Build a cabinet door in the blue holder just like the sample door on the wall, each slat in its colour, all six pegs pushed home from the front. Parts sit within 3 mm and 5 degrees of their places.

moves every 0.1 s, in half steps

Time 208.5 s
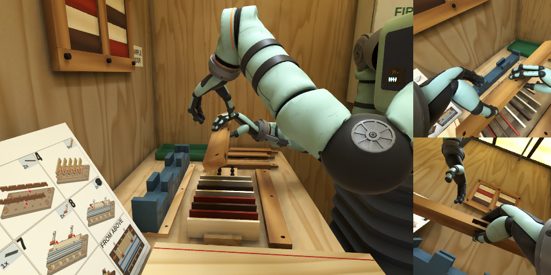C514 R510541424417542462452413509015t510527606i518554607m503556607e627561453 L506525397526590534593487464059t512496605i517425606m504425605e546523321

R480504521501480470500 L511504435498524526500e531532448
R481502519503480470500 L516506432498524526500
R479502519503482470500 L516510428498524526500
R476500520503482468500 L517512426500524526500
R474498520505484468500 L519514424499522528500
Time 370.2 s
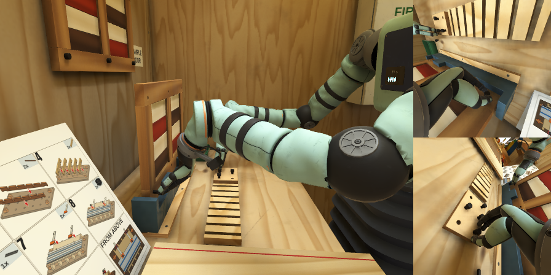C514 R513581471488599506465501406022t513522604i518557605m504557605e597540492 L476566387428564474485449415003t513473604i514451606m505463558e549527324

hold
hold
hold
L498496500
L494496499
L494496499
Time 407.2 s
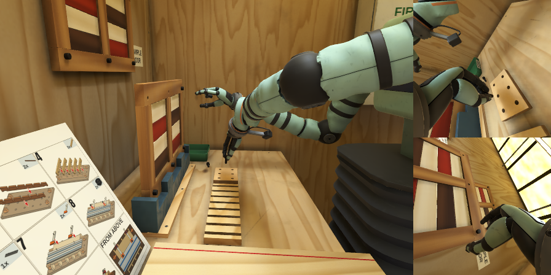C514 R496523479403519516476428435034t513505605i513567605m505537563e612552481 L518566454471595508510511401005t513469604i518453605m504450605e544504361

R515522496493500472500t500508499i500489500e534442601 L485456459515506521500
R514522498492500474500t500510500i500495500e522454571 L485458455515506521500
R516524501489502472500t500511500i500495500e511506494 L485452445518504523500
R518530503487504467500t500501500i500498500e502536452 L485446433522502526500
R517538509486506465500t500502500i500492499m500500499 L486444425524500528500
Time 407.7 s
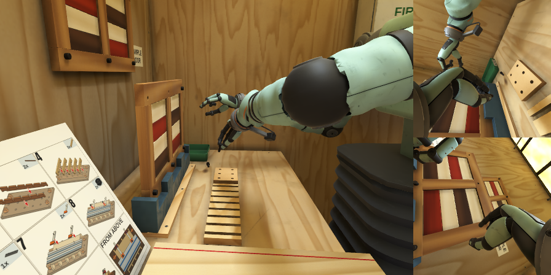C514 R500531480411543514457431442020t513516605i513559606m505537563e618548489 L513554442454586523503527404005t513469604i518453605m504450605e539507338

R516540513484508465500t500502500i500499500m501500500 L487446423524498528500
R515540517484508465500t500505500 L489448423522496528500
R513540518483506467500t500505500i500502500 L489450423521494530500
R511540518481506466500t500504499i500496499 L487454423521490530500
R509540518479506466500t500502500i499500500 L487456423522486528500
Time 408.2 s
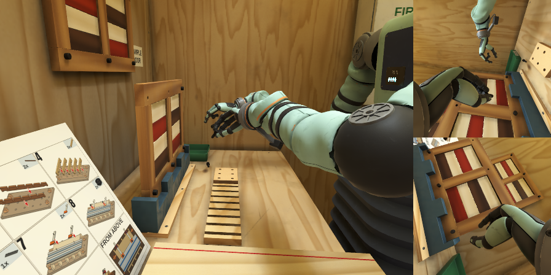C514 R504546485433574509431442458013t513520604i513556605m506537562e618550487 L509538420430561536497548412005t513469604i518453605m504450605e546519312

R509538518479506468500i500501500 L486458427520484528500
R507538517479506470500e486492508 L483460430519484530500e555548452
R505538517479506470500 L481462434517482529500
R503536517477506470500 L478464437515480529500
R503534517477506470500 L475466443515478529500
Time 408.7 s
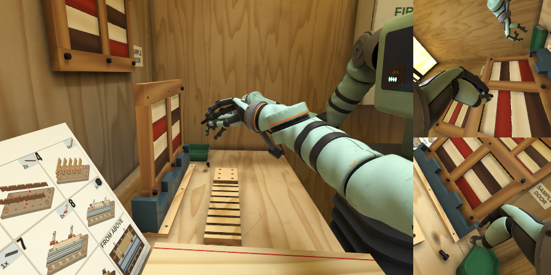C514 R506558489457590493414457474014t513521605i513557605m506537562e615547490 L503527402412535532495561421005t513469604i518453605m504450605e560532300

R502532514474506471500 L472468449515476529500
R498530514474504473500 L470470452513476529500t501493498i500501500
R496528513474504473500 L467472456511476528500
R496526511474504471500 L462474461511476528500e540546539
R494526509474504473500 L457474466509474528500
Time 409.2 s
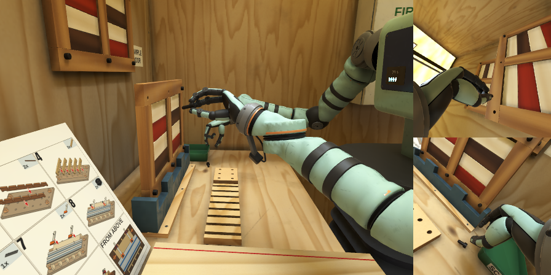C514 R506567492482594471404477486014t513521605i513557605m506537562e607542495 L493518390401507515494568427005t513469604i518453605m504449605e573545304

R490522509474502475500 L452476472507474528500
R487520504474502473500 L451482477508478526500t499495498
R487518502474502473500 L453488488505484517500
R488516500475502478500 L460490495502490511500
R490520498483500483500 L478494496501494506500t499497499
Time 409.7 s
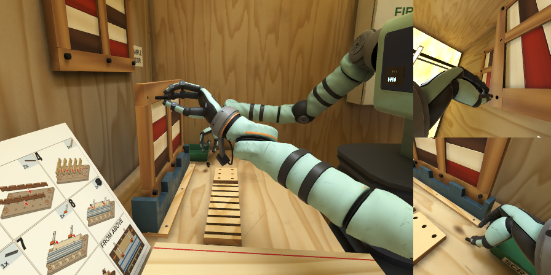C514 R503574493502586449401497490014t513521605i513557605m506537562e595536496 L481514386401490500493570429005t513469604i518453605m504450605e572547315

R494522497490500488500 L495496495502498502500
R499512496
Lt500496499
R502496498 Li500501500
L502496498
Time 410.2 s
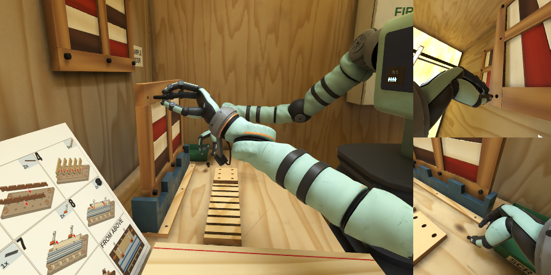C514 R502576493505584446400500490014t513521605i513557605m506537562e591535494 L481514386401490499493571430006t513470604i518453605m504450605e571547315

hold
hold
hold
L498498498499504504500
L494500497501508506500
L492502499501510506500
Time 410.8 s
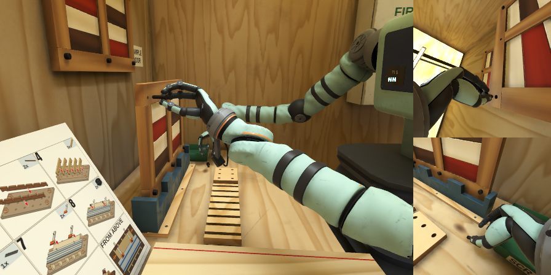C514 R502576493505584446400500490014t513521605i513557605m506537562e591535494 L480514386401487502490571430006t513470604i518453605m504450605e569545313

L494500497499510506500m500503499
hold
L500498498t499496499
hold
hold
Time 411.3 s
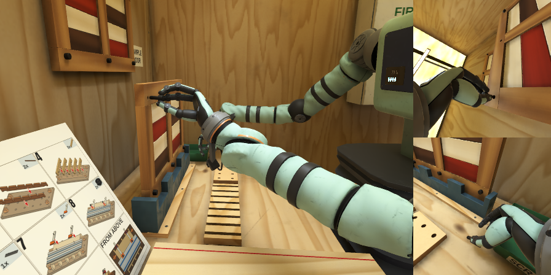C514 R502576493505584446400500490014t513521605i513557605m506537562e591535494 L479515386401485506485570430005t513469604i518453605m504450605e566542310

L502496498501498496500t499497499i500500499
L500498500501496492500m500502499
L500498500i500499500
L500496498t499496499m500503499
L498496498i499501500
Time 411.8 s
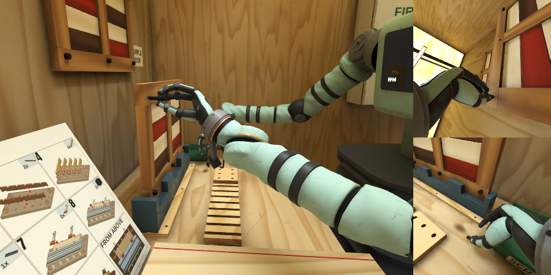C514 R502577493505584446400500490014t513521605i513557605m506537562e591535494 L478515386401488505488571430006t513469604i518452605m504449605e567543312

R502498498 L496496497t500497499i499502499m500503499
R502510498 L496496499i500501500
R502524498500502502500 L496498499i500501500
R502530498 L494498499t499496499
R502528498 L492496499i500502500
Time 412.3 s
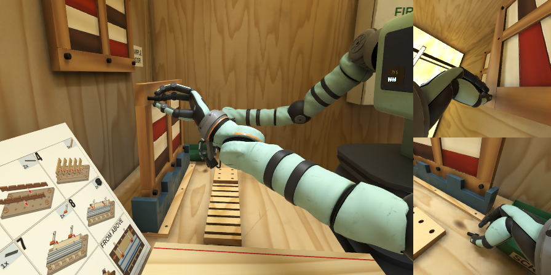C514 R502582493504584446400499491014t513521605i513557605m506537562e590536493 L476515387401488505488571430005t513469604i518453605m503450605e566543313

R502522498 L492496499t499495499m500504499
R502516498 L492496499i500502499
L494496497t500496499i500501499m500503499
R502498498
Lt499497499
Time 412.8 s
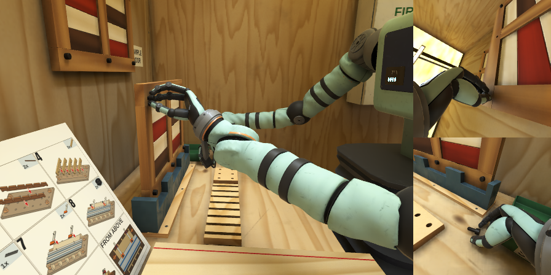C514 R502586493504584446400499491014t513521605i513557605m506537562e589536491 L474515387401488505488571430005t513469604i518454605m503450606e564541313

Lt499498499i500499500
Rt500503500i500498500m499500500 Lm500502499
R501498496t500505500i500496500 Lt500499500i500500501m500501500
Rt500505500i500496500 L504498499t501500500i500501500m500499500
R501498496t499505500i500496500 L509498497t500501500i500499500m500499500
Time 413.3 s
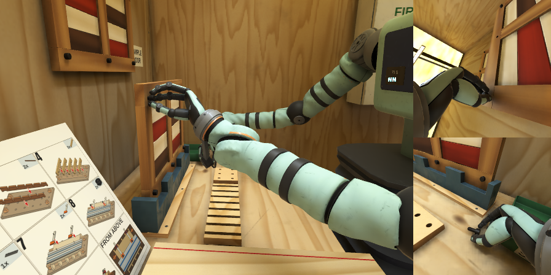C514 R502586493504584446400499491009t514524605i513554605m505537562e589536491 L474515387401488505488571430006t513470605i518453605m503449606e564541313

Rt499505500i500496500 L513496496t500502500i500498500m500498500
R500496498t499505500i500496500 L516498491t500503500i500497500m500497500
Rt499506499i500495500 L517500485t500506500i500494500m500495500
Ri500497500 L512502480i500494500m500497500
Rt500505498i501496498m500500499 L504502478500500500500i500495500
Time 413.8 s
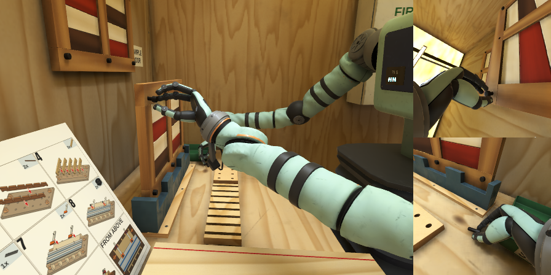C514 R502586493504584446400499491002t513528605i513551606m505537562e588536491 L477515384401488505488571430017t513475605i518447605m503444606e567543310

Rt500506498i501494498m500500497 L496500485i500497500
Rt500504499i501496499 L493498493
Rm500500497 L492496499i500499500
Rm500500497 L492496499
L494496499
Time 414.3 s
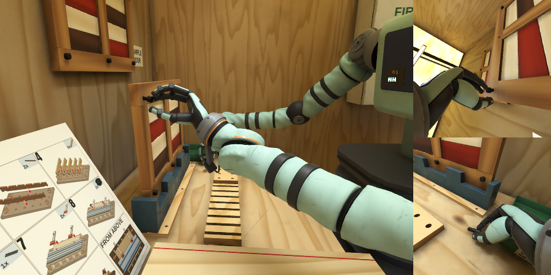C514 R502586493504584446400499491002t513529605i514550606m505537558e588536491 L475516382401488505489571430020t513477605i518444605m503444606e566542309

L494496499
Li499500501
hold
L507498497
L513498498
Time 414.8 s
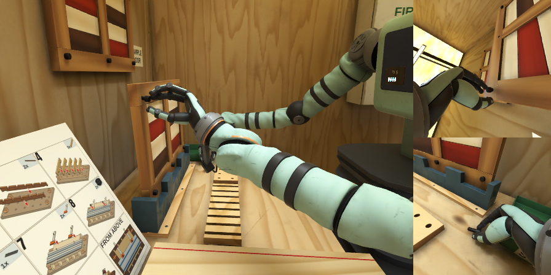C514 R502586493504584446400499491002t513529605i514550606m505537557e588536491 L475516383401488505489571430020t513477605i517444606m503444606e565541309

L517498497i500501499
L517496497
hold
L505496497i501500500
hold
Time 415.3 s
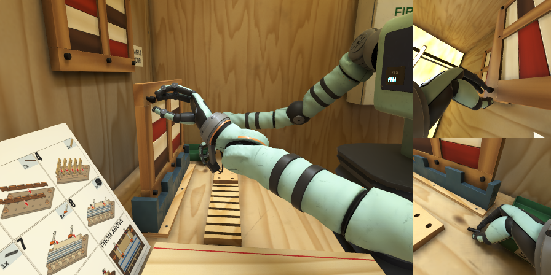C514 R502586493504584446400499491002t513529605i514550606m505537557e588536491 L477516382401488505489571430020t513477605i518444605m503444606e567543309

L502498498
L502498500
L503494507
L504492513
L502492513
L498492510
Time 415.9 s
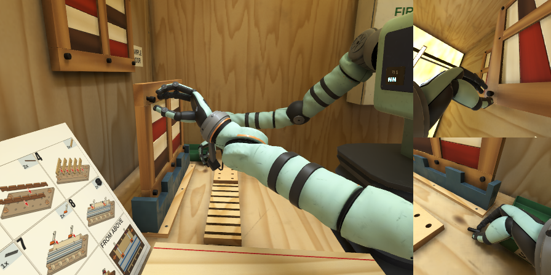C514 R502586493504584446400499491002t513529605i514550606m505537557e588536491 L477515385401488505489571430020t513477605i518444605m503444606e567543311

L493494505
L488496500
R503496496 L488498500
L492498499
hold
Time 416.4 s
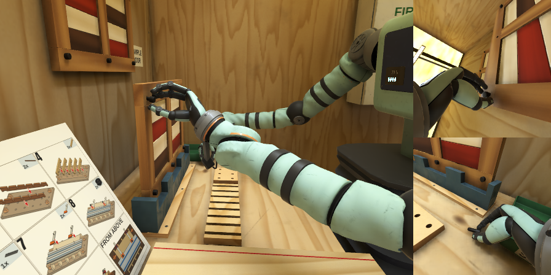C514 R502586492504584446400499491002t513529605i514550606m505537557e589536491 L474515386401488505489571430020t513477605i518444605m503444606e564541312

hold
L502496498
hold
Lt500497500i500503500m500504500
Lt500495500i500505500m500506500
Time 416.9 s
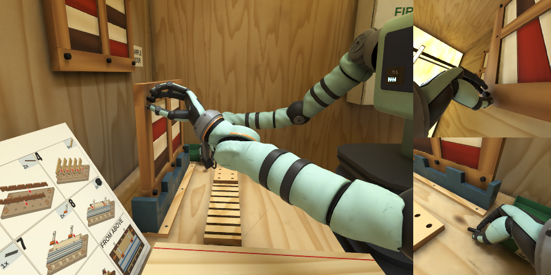C514 R502586492504584446400499491002t513529605i514550606m505537557e589536491 L474515386401488505489571430017t513476605i518446605m503446606e564541312

Li500505500m500506499
Lt500495500i500505500
Lt500497499i499502499
Lt500493498i499505498m501503499
Lt500493497m501504499
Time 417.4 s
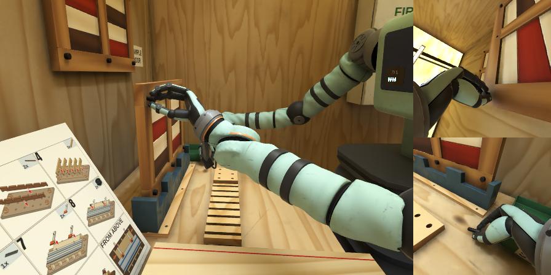C514 R502586492504584446400499491002t513529605i514550606m505537557e589536491 L474515386401488505489571430007t513470604i517451605m503451605e564541312

L502494498t500494498
L502494500
L504494503
L504494503
L500494500
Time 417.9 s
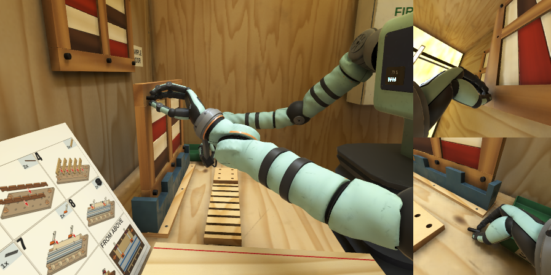C514 R502586492504584446400499491002t513529605i514550606m505537557e589536491 L474514387401488505489571430006t513470604i517452604m504451605e564541313

L498496500
L498496498
L498496498
L498496498
hold
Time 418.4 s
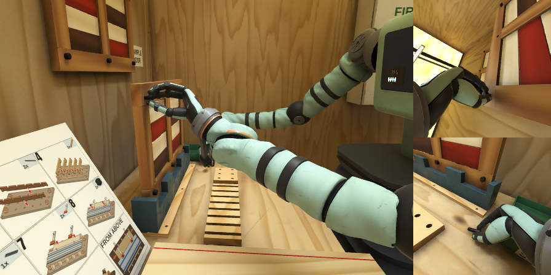C514 R502586492504584446400499491002t513529605i514550606m505537557e589536491 L473514387401488505489571430006t513470604i517452604m504451605e563541313

hold
L502498498
hold
L503498496i500502500m500504498
hold
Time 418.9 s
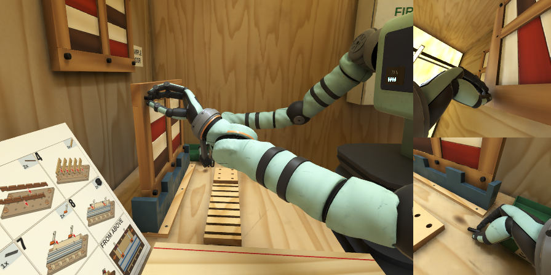C514 R502586492504584446400499491002t513529605i514550606m505537557e589536491 L473514387401488505489571430006t513470604i517452605m504451605e563541313

hold
L502498498
hold
L502496500
hold
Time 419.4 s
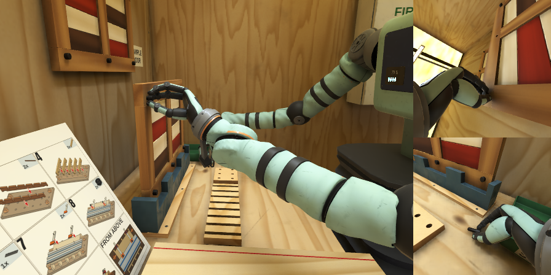C514 R502586492504584446400499491002t513529605i514550606m505537557e589536491 L473514387401488505489571430006t513470604i518452605m504451605e563541313

L503496496
hold
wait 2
Lt500497499i500501499m500502499
Lt499500500i500501500m500501500
Lt500501500i500499500m500499500
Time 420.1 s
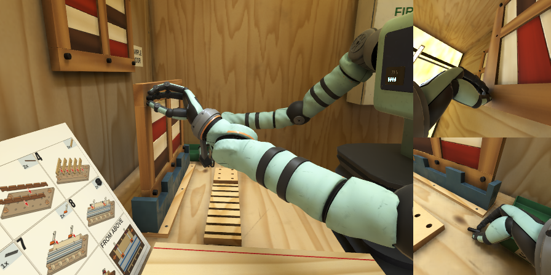C514 R502586492504584446400499491002t513529605i514550606m505537557e589536491 L473514387401488505489571430007t513471604i518451605m503451605e563541313

Lt500502500i500498500m500498500
Lt500502500i500497500m500497500
Lt500503500i500497500m500497500
Lt500503500i500496500m500497500
hold
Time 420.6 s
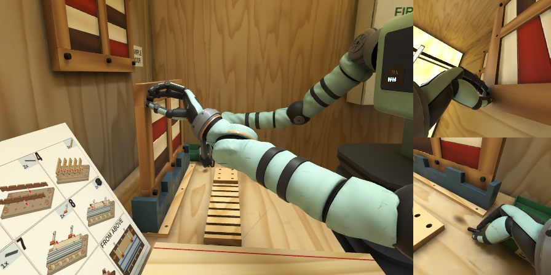C514 R502586492504584446400499491002t513529605i514550606m505537557e589536491 L473514387401488505489571430014t513474604i518448605m503447606e563541313

Li500497500m500497500
Lt500501500
L507496497
L513496496
L517498493
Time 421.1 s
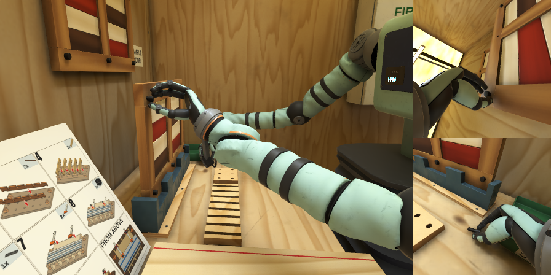C514 R502586492504584446400499491002t513529605i514550606m505537557e589536491 L474514386401489505489571430018t513475604i518445605m503444606e564541313

L518498489t500501500
L515502482
L508504477t500501501
L499502482t500501501
L491500490
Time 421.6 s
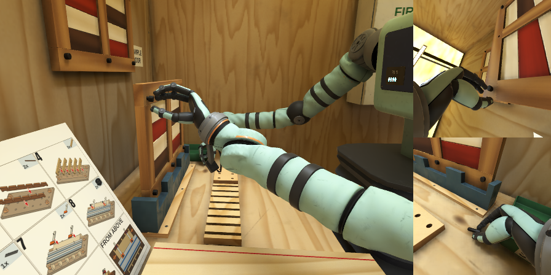C514 R502586492504584446400499491002t513529605i514550606m505537557e589536491 L476516382401489505489571430019t513477605i518445605m503444606e567542309

L488498498
L490496500
L494496501
hold
L505496497
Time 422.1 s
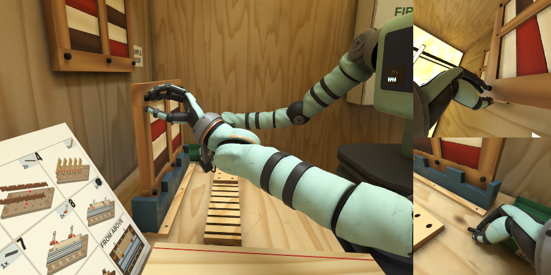C514 R502586492504584446400499491002t513529605i514550606m505537557e589536491 L474516383401488505489571430020t513477605i518445605m503444606e565541309

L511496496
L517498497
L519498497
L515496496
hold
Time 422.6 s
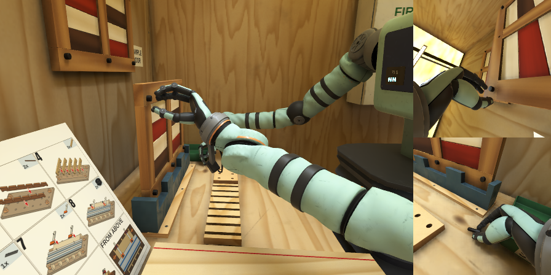C514 R502586492504584446400499491002t513529605i514550606m505537557e589536491 L477516382401489505489571430020t513477605i518445605m503444606e567542308

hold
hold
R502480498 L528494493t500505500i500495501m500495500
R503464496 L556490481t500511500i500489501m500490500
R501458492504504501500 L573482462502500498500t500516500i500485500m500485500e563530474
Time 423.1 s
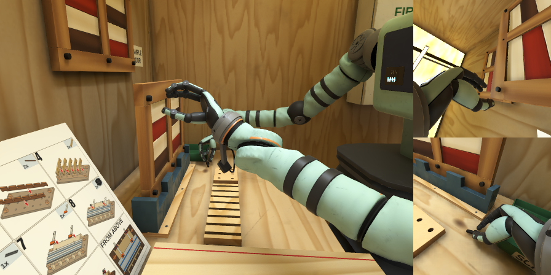C514 R502583492504584446400500491001t513530604i514549605m505537557e590536492 L483515381401489505489571430029t513481605i518440606m503439606e572545306

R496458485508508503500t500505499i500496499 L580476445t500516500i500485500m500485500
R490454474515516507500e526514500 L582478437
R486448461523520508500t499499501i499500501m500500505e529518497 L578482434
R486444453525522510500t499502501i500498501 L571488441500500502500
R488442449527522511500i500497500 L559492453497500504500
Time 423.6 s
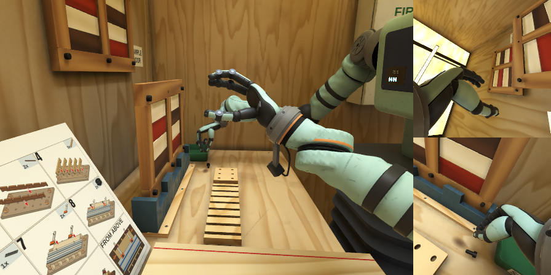C514 R498569484490593464401493508000t513534605i514546606m505537562e597540493 L505511364401490505489571430060t513497605i518425606m503425606e593549293

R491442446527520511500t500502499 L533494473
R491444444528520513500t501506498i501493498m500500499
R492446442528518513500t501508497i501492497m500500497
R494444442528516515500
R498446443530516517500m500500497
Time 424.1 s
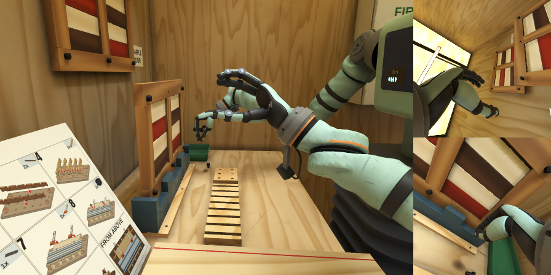C514 R495554469474596493405476521000t513535604i514543605m505537559e596544487 L508511362401489505489570430060t513497605i518425606m503425606e596547289

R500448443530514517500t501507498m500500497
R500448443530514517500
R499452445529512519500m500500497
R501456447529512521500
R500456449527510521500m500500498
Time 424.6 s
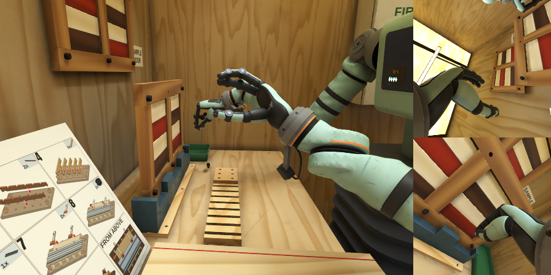C514 R494541455458588522415453523000t513535604i514543605m505537555e590548474 L508511362401489505489570430060t513497605i518425606m503425606e596547289

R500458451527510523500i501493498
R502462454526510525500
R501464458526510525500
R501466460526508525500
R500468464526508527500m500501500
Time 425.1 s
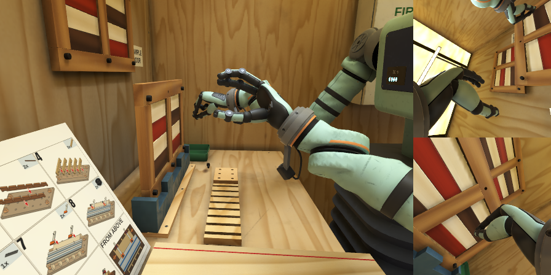C514 R493530443443567547430430515000t513535604i514543606m505537554e586548465 L508511361401489505489570430060t513497605i518425606m503425606e596547289

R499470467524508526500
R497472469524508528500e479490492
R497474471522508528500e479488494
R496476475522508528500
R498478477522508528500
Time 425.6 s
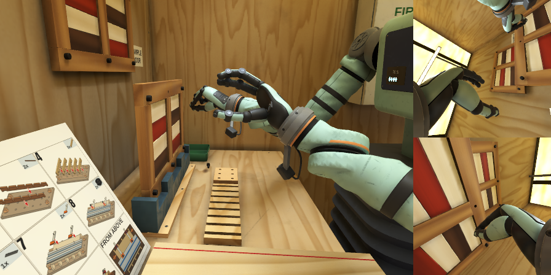C514 R492523436433539563452412503000t513535604i514543606m505538554e581546462 L508511361401489505489570430060t513497605i518425606m503425606e596547289

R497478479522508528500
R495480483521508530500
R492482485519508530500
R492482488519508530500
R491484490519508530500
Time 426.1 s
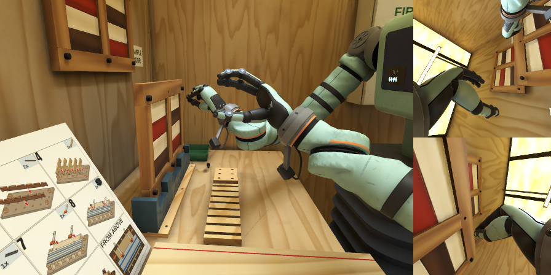C514 R489517431432505574478403487000t513535604i514543606m505538554e576543458 L508511361401489505489570430060t513497605i518425606m503425606e596547289

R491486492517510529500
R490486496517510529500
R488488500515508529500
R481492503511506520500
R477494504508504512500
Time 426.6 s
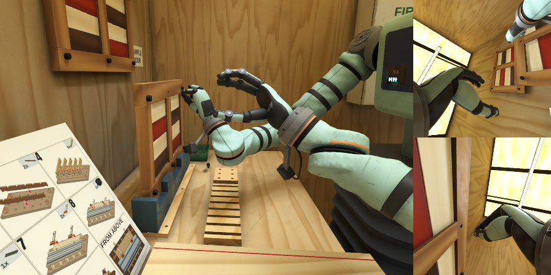C514 R486514430440481578499403475000t513535604i514543606m505538554e570539451 L508511361401489505489570430060t513497605i518425606m503425606e596547289

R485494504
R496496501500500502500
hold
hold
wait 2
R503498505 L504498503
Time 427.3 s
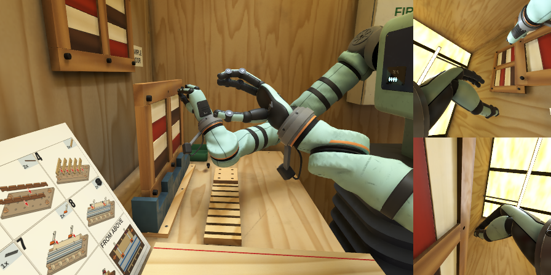C514 R483513431441478578502404473000t513535604i514543606m505538554e568537449 L508511361401489505488570430060t513497605i518425606m503425606e596547289

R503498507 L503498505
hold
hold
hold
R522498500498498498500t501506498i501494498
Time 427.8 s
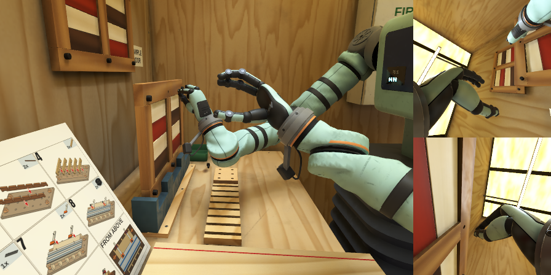C514 R484514431441478578501404474000t513535604i514543606m505538554e568537450 L508511362401489505488570430060t513497605i518425606m503425606e596548289

R541500499495496493500t500498499i500501499m500499503e521518530
R536504504489494484500t500490500i499510500m500500505
R521508508484490477500t500487500i499514500m500500505
R513510508482488473500
R512512512481488470500m500500502
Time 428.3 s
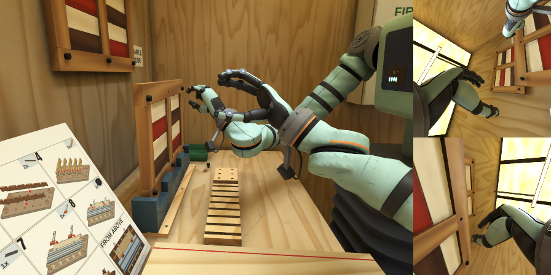C514 R490517432432501573483402486011t512523604i513556605m505537560e575542458 L508511362401489505488570430060t513497605i518425606m503425606e596547289

R512512514479488470500t500497500
R511514518478488472500m500500501
R511516520480490472500m500500501
R512516522478490472500e521510522
R510518526478490472500m500499501
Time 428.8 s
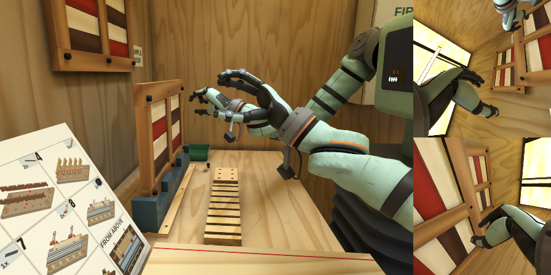C514 R493523437429535562457410502014t513521604i513558605m505537562e582546464 L508511362401489505488570430060t513497605i518425606m503425606e596548289

R509520528478488472500
R509522532476490472500
R508522534476490472500
R508524534476490474500
R508526538476490474500e520502526
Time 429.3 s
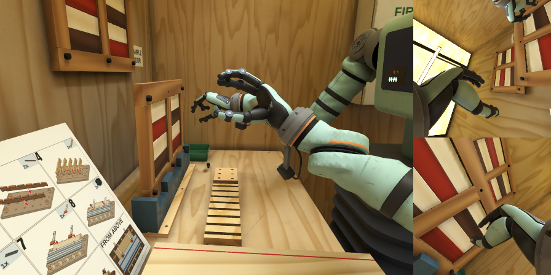C514 R495532445437565543434426515013t513521604i513558605m505537562e588549469 L508511362401489505488570430060t513497605i518425606m503425606e596548289

R507526542474490473500e519498530
R509530544474490473500e519498530
R508532546474490475500
R506534548474490475500
R506536550474488475500
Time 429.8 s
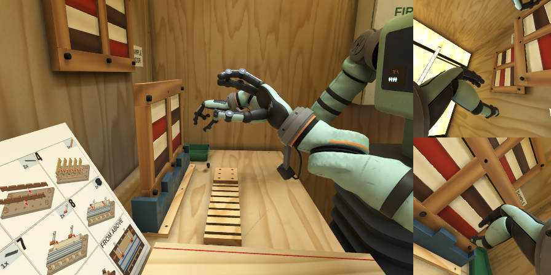C514 R496541456451585521418447522013t513521604i513558605m505537562e594548478 L508511362401489505488570430060t513497605i518425606m503425606e596548289

R507538554471488477500
R507538554471488479500
R509540556471488479500
R508542558471486479500
R506546558471486481500
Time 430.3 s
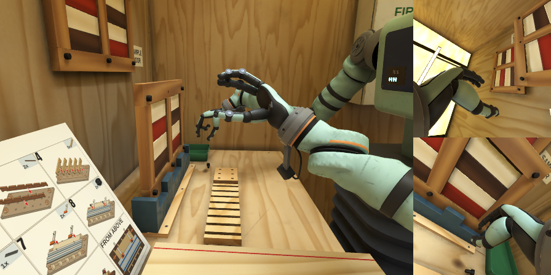C514 R499553470470595492407472522013t513521604i513558605m505537562e600543491 L508511362401489505488570430060t513497605i518425606m503425606e596548289

R507546556468484482500
R509546556468484484500
R509546554470482485500
R509546552470482485500
R508544548470482487500
